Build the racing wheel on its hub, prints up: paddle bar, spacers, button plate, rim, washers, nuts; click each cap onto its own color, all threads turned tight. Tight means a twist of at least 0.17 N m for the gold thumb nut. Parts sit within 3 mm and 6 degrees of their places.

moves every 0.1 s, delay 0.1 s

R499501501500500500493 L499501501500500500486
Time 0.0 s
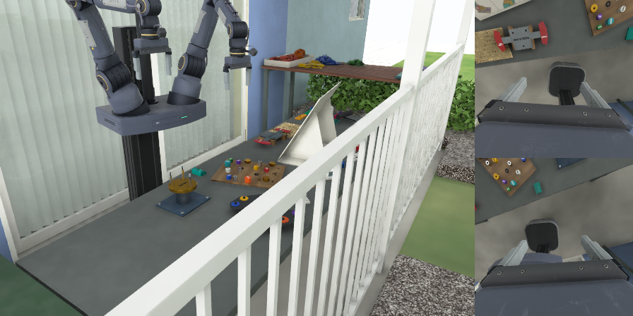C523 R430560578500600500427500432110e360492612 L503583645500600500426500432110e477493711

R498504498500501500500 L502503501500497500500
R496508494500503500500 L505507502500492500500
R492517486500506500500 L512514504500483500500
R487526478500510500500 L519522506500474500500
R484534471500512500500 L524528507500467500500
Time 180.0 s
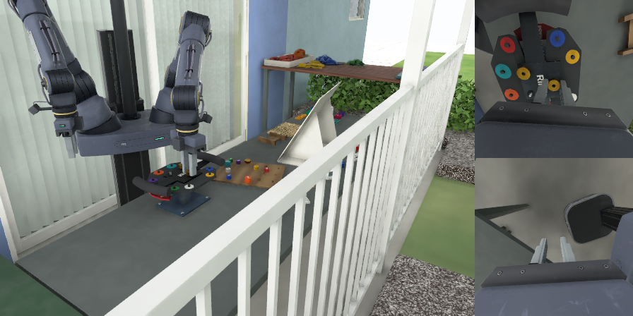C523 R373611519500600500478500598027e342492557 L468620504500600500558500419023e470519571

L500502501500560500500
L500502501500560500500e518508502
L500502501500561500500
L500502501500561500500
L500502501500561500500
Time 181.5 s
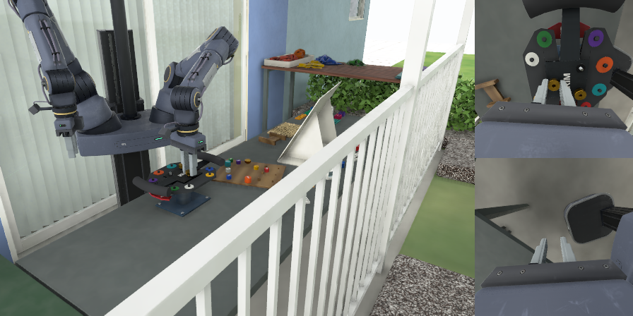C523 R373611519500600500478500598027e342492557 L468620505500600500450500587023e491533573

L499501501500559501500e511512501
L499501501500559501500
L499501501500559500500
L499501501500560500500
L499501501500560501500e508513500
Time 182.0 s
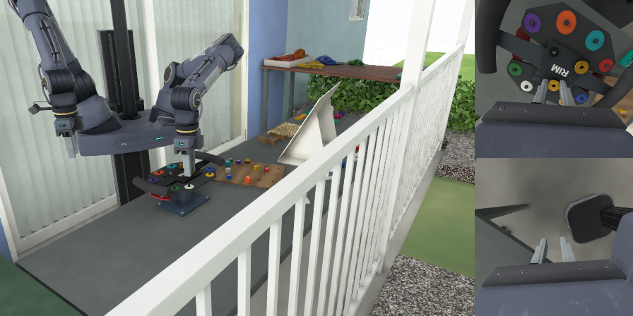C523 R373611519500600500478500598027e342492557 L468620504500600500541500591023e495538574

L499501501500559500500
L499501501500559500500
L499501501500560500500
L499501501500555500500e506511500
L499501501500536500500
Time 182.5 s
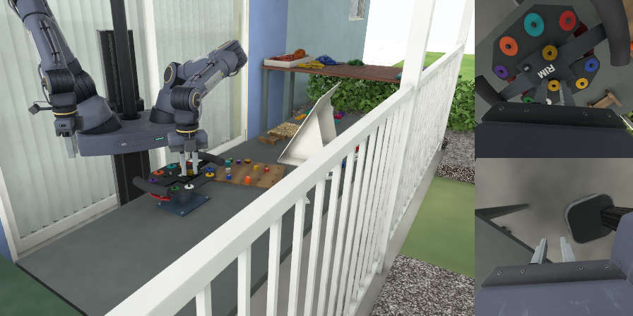C523 R373611519500600500478500598027e342492557 L468620504500600500599500513023e499543574

L499501501500515500500
hold
hold
L499501501500500500510
L499501501500500500508
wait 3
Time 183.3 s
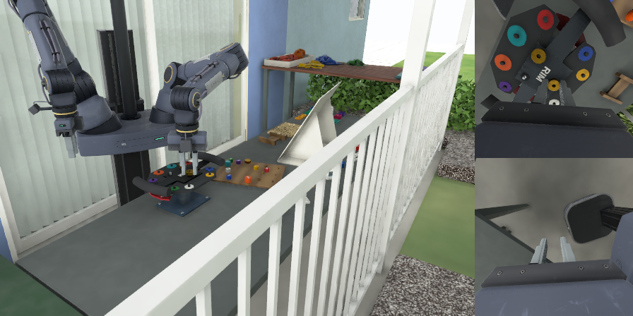C523 R373611519500600500478500598027e342492557 L468620504500600500600500499029e499544574

L500501501
L501501501500496500500
L501501501500477500500
L500500501500455500500
L500500501500443500500e494490500
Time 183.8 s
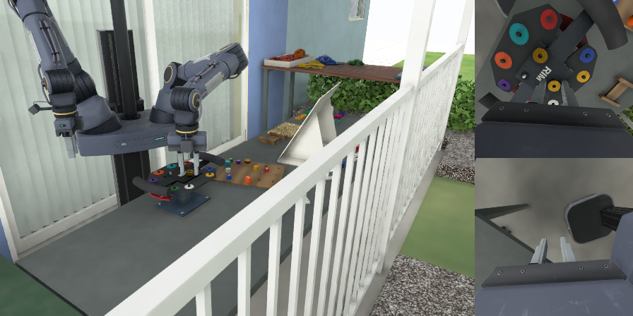C523 R373611519500600500478500598027e342492557 L468620504500600500598500519031e498543574

L500500501500441500500
L500501501500440500500
L500500501500441500500e494490499
L500501501500441500500
L500501501500440500500
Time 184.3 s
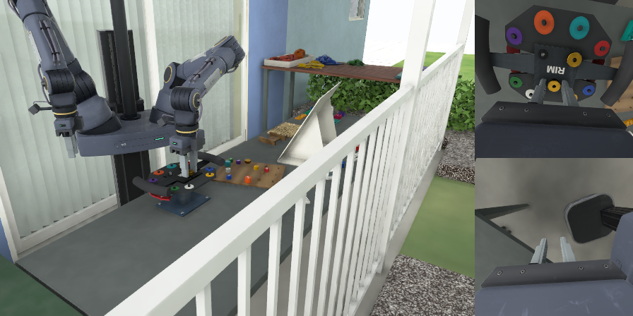C523 R373611519500600500478500598027e342492557 L468620504500600500532500595031e495538574

L500501501500441500500
L500500501500440500500e492490500
L499500502500441500500
L500500501500441500500
L500500501500441500500
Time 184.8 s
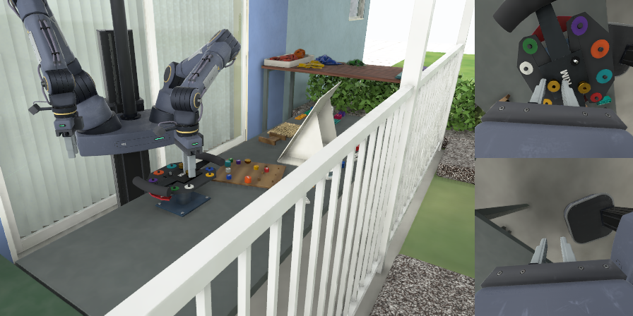C523 R373611519500600500478500598027e342492557 L468620505500600500435500576031e490532573

L500501501500441500500e490491499
L499501501500441500500
L500500501500441500500
L500500501500441500500
L500501501500441500500
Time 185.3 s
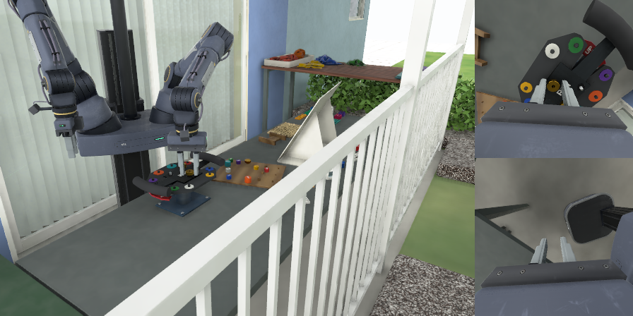C523 R373611519500600500478500598027e342492557 L468620504500600500402500482031e484527572

L500501501500440500500e489492499
L500500501500441500500
L500500501500441500500
L500500501500441500500
L500500501500441500500
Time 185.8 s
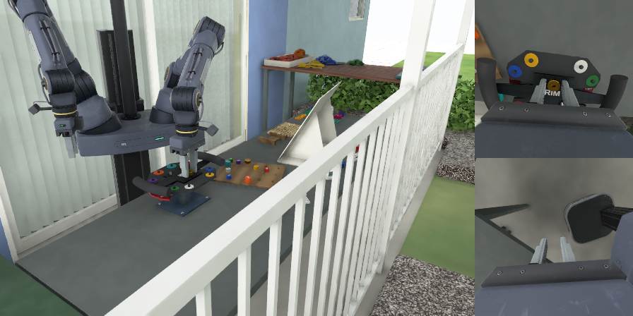C523 R373611519500600500478500598027e342492557 L468620504500600500467500406031e477523571

L500501502500441500500
L500501501500441500500e486494498
L500501501500441500469
L500501501500441500500
L500501502500445499500
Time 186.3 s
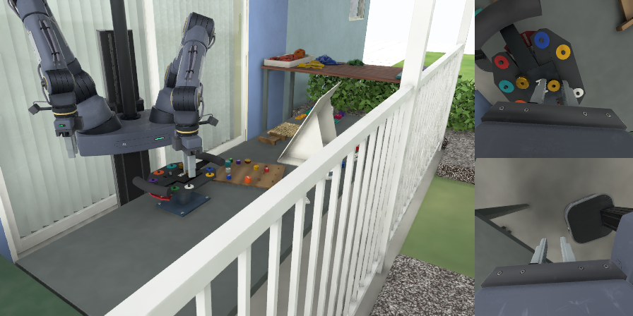C523 R373611519500600500478500598027e342492557 L468620504500600500565500424030e469519570

L500500501500464499500
hold
hold
hold
hold
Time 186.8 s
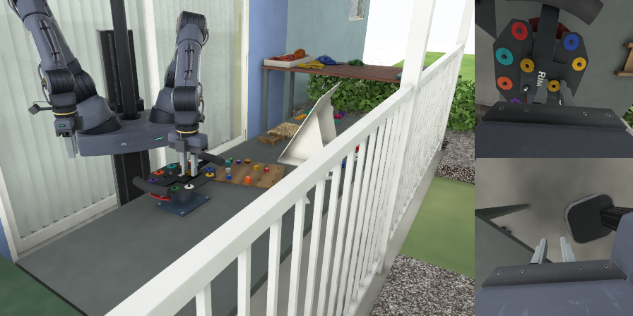C523 R373611519500600500478500598027e342492557 L468620504499600500590501457023e466519569

hold
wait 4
L500499501499523499500
L500499501499546499500e515503504
L500499501499559499500
L500499501499559500500
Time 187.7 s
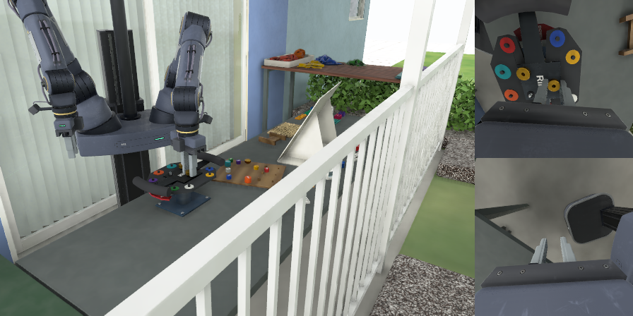C523 R373611519500600500478500598027e342493557 L468620504500600501559501419023e471520570

L500499501499560500500
L500499501499559500500
L500499501499558500500e518506503
L500499501499559500500
L500499501499559500500
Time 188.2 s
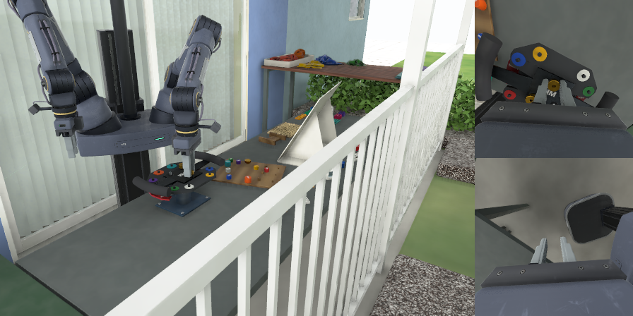C523 R373611519500600500478500598027e342492557 L468620504500600501458501409023e479523571

L500499501499559501500
L499499501499560501500
L499499501499560501500
L499499501500558501500e516511503
L499499501500559501500
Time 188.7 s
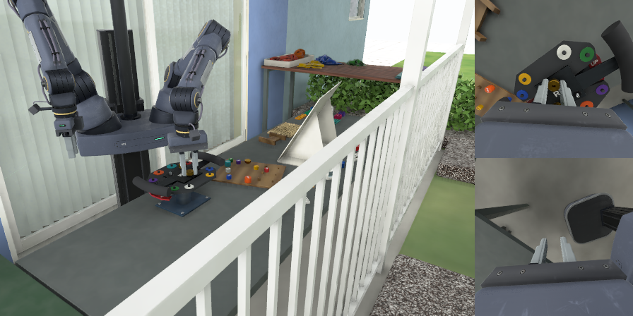C523 R373611519500600500478500598027e342492557 L468620505501600500401501489023e485528573

L499499501500560501500
L499499501500559501500
L499499501500559501500
L499499501501559501500e511512501
L499499501501560501500
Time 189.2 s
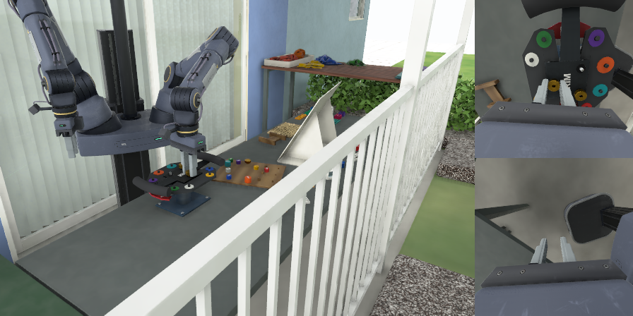C523 R373611519500600500478500598027e342492557 L468620504501600500441501581023e491533573

L499499501501560501500
L499499501501559501500
L499499501501558500500e509512501
L499499501501560500500
L499498501501559500500
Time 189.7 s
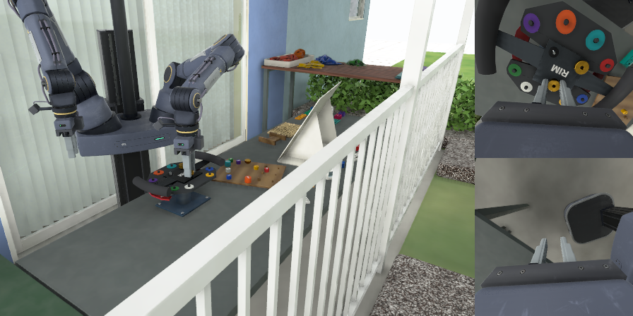C523 R374611519500600500478500598027e342492557 L468620504500600499540500592023e496539574

L499498501501560500500
L499498501501559500500e505511499
L499498501501560500500
L499498501501555499500
L499498501500536499500
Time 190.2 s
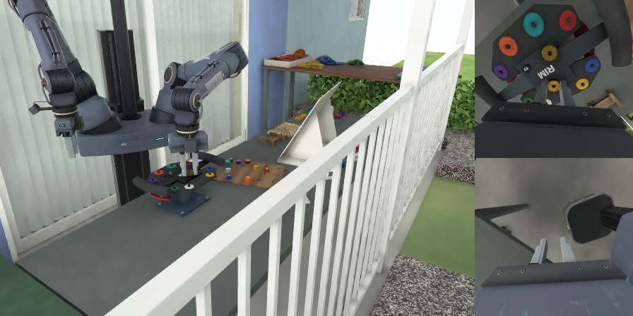C523 R374611519500600500478500598027e342492557 L468620504500600500599500513023e499544574

L499498501500515499500
hold
hold
L500500501500500500500
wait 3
L500500501500500500510
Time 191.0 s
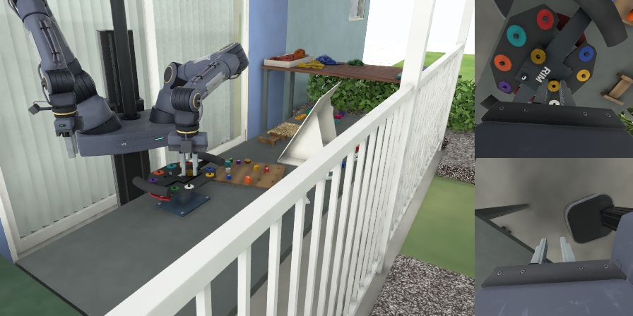C523 R373611519500600500478500598027e342492557 L468620504499600500600501499023e499544574

L499500501500500499509
L499499501
hold
L500500502500498499500
L501501502500481500500
L500501501500459500500
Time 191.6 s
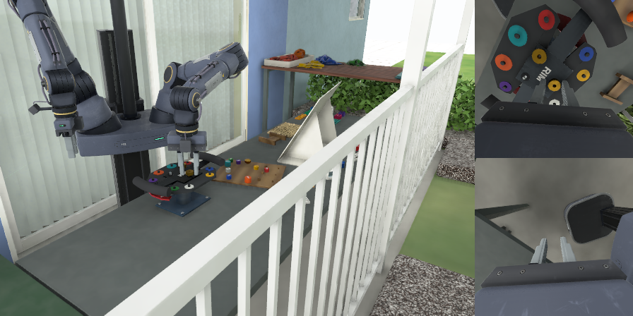C523 R373611519500600500478500598027e342492557 L468620505500600500600500509032e499543574

L500500501500445500500
L500500501500441500500e494491499
L500501501500441500500
L500501501500441500500
L500500501500440500500
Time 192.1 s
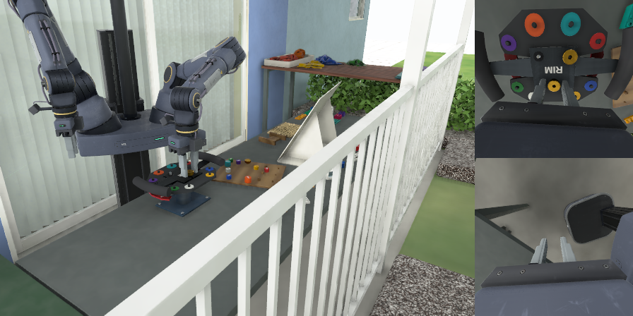C523 R373611519500600500478500598027e342492557 L468620504500600500546500589032e496538574

L500500501500441500500e493491499
L500500501500441500500
L500501501500441500500
L499500501500440500500
L500501501500441500500
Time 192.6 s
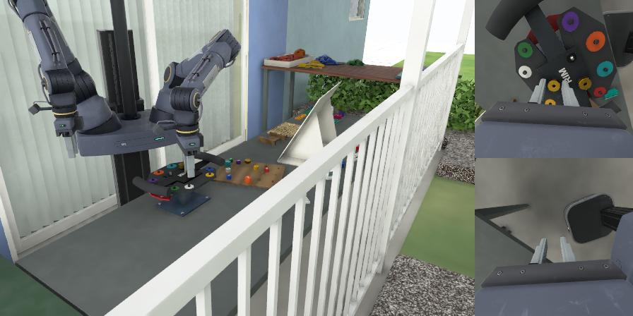C523 R373611519500600500478500598027e342492557 L468620504500600500447500585032e491533573

L500500501500440500500e491491500
L500500501500442500500
L500501502500441500500
L500500501500440500500
L500500501500441500500
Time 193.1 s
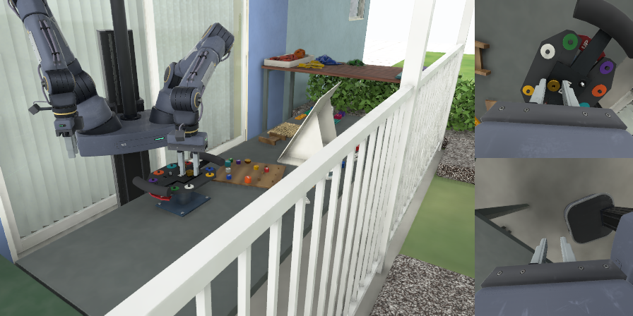C523 R373611519500600500478500598027e342493557 L468620505500600500400500496032e485528573

L500500501499441500500
L499501501499441500500e489491499
L500501501500440500500
L500501501500441500500
L500500501500440500500
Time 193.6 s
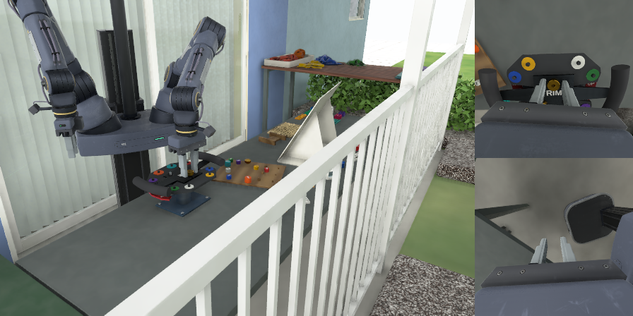C523 R373611519500600500478500598027e342492557 L468620504500600500453500412032e478523572

L500500501500441500500
L500500501500440500500
L500501501500441500500e486494499
L500501501500440500468
L500501502500441500500
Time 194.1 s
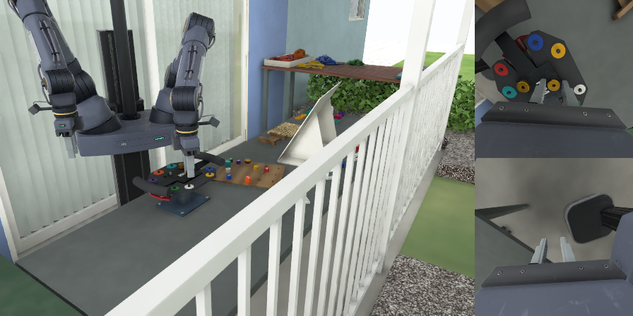C523 R373611519500600500478500598027e342492557 L468620504500600500554500416032e470520570

L500500502500443500500
L500500501499460500500
L500501501499482500500
L499501501500496500500
hold
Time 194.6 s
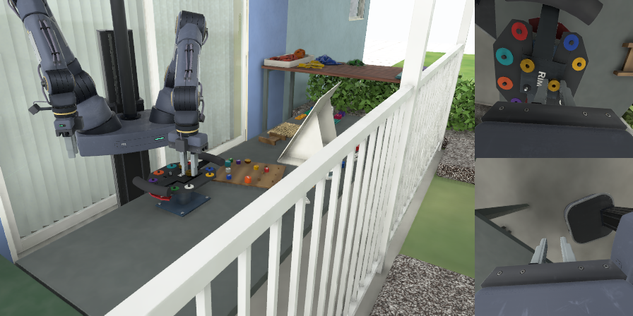C523 R373611519500600500478500598027e342492557 L468620504500600500591500458023e465518570

hold
hold
L500501501500524500500
L500501501500547500500e517504503
L499501501500558500500
L499501501500559500500
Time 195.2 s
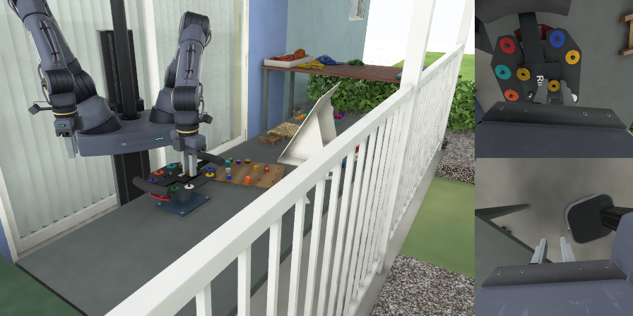C523 R373611519500600500478500598027e342492557 L468620504500600500549500413023e470520570

L499501501499560500500
L499501501499559500500
L499501501499559500500e518508503
L499501501500559500500
L499501501500559500500
